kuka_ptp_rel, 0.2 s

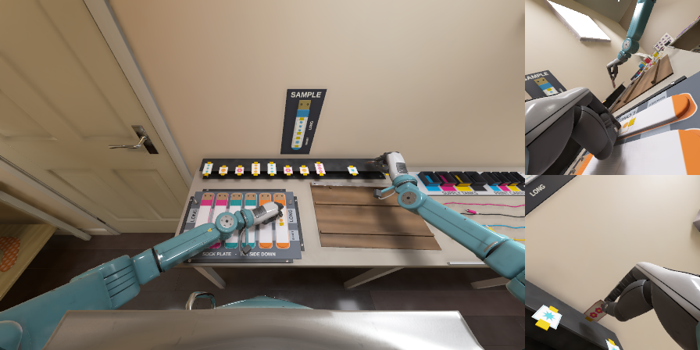R joints 28 53 -48 69 95 26 -24, 604 -458 130, 77 -1 -64, 64 -12 76, 0, tips 15 38 124, 17 49 125, 6 44 66. L joints 26 19 -64 78 -70 8 99, 422 -65 18, 29 -52 -80, -40 70 -59, 0, tips 21 -44 80, 17 -49 125, 6 -43 74. Torso joints 425. Base. Head 0 50. Camera 110 0 627, 64 0 -77, 0 -100 0

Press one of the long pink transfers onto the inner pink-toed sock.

L: PTP_REL {A1 -0.16, A2 -0.23, A3 0.44, A4 -0.32, A5 0.07, A6 0.37, A7 -0.40}
